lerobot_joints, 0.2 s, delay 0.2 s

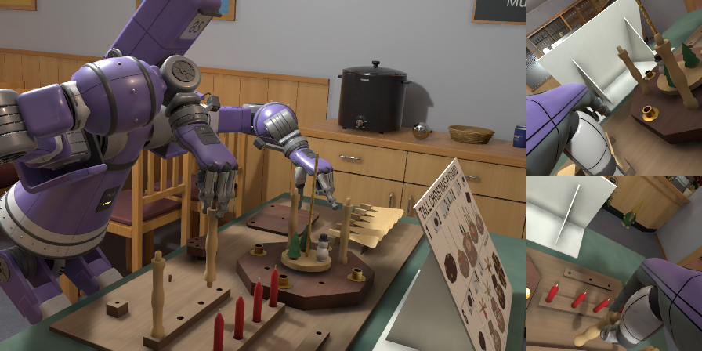R joints 149 61 -89 127 77 -99 82, 473 -229 206, -1 -2 -100, 94 -35 -1, 8, tips 15 30 125, 15 61 126, 7 44 66, -10 41 59. L joints 106 77 -69 135 56 -55 45, 496 197 108, 24 -10 -97, -90 35 -26, 72, tips 15 12 123, 15 -106 124, 6 -44 74, -10 -40 66. Torso joints 316. Base. Camera 912 -962 485, -42 87 -25, 89 45 6
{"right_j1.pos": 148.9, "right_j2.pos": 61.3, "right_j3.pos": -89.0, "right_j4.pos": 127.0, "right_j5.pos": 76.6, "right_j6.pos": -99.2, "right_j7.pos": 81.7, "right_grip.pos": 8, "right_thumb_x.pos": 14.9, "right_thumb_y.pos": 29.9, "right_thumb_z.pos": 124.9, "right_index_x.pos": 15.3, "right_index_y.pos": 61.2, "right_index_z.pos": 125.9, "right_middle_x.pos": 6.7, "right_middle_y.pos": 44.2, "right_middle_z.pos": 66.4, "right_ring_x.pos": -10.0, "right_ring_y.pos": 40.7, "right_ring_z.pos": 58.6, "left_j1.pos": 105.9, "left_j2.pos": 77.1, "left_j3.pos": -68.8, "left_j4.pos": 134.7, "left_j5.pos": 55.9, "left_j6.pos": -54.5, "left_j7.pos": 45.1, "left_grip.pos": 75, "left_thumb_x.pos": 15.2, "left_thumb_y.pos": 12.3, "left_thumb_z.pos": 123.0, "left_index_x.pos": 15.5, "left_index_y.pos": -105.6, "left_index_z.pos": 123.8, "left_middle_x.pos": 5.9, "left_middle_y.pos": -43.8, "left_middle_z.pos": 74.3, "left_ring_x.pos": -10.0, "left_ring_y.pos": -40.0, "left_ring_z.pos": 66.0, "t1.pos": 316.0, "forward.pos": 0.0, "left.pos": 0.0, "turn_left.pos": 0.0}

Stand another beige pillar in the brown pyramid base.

{"right_j1.pos": 146.8, "right_j2.pos": 39.9, "right_j3.pos": -90.0, "right_j4.pos": 110.3, "right_j5.pos": 75.1, "right_j6.pos": -97.5, "right_j7.pos": 84.2, "right_grip.pos": 0, "right_thumb_x.pos": 15.7, "right_thumb_y.pos": 39.0, "right_thumb_z.pos": 122.1, "right_index_x.pos": 16.3, "right_index_y.pos": 53.0, "right_index_z.pos": 123.5, "right_middle_x.pos": 6.7, "right_middle_y.pos": 44.2, "right_middle_z.pos": 64.8, "right_ring_x.pos": -10.0, "right_ring_y.pos": 41.6, "right_ring_z.pos": 57.8, "left_j1.pos": 105.8, "left_j2.pos": 77.1, "left_j3.pos": -68.9, "left_j4.pos": 134.7, "left_j5.pos": 55.8, "left_j6.pos": -54.4, "left_j7.pos": 45.2, "left_grip.pos": 75, "left_thumb_x.pos": 15.0, "left_thumb_y.pos": 12.0, "left_thumb_z.pos": 123.1, "left_index_x.pos": 15.7, "left_index_y.pos": -105.7, "left_index_z.pos": 124.2, "left_middle_x.pos": 5.9, "left_middle_y.pos": -43.8, "left_middle_z.pos": 74.2, "left_ring_x.pos": -10.2, "left_ring_y.pos": -39.8, "left_ring_z.pos": 65.8, "t1.pos": 316.8, "forward.pos": 0.0, "left.pos": 0.0, "turn_left.pos": 0.0}
